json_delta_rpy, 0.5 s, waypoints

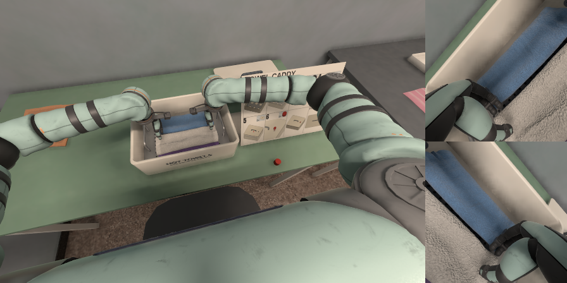R 442 -92 884, -39 0 -92, 92 0 -39, 26, tips 13 20 104, 18 59 105, 4 59 105. L 440 113 884, -39 -1 -92, -92 -1 39, 27, tips 13 -19 104, 18 -59 105, 3 -59 105. Base. Camera 99 -15 1403, 45 -12 -89, -22 -97 2

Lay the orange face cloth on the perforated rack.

{"right": {"position": {"x": 24.1, "y": 0.9, "z": 92.9}, "rotation": {"roll": -0.3, "pitch": -10.7, "yaw": 0.4}, "thumb": {"thumb_x": 0.0, "thumb_y": 0.1, "thumb_z": 0.0}, "index": {"index_x": 0.0, "index_y": -0.1, "index_z": 0.0}}, "left": {"position": {"x": 24.4, "y": 0.6, "z": 94.1}, "rotation": {"roll": 0.0, "pitch": -10.9, "yaw": 0.3}, "grip": 0.34, "thumb": {"thumb_x": 0.0, "thumb_y": 0.4, "thumb_z": 0.0}, "index": {"index_x": 0.0, "index_y": 0.1, "index_z": 0.0}, "middle": {"middle_x": 0.0, "middle_y": 0.1, "middle_z": 0.0}}}
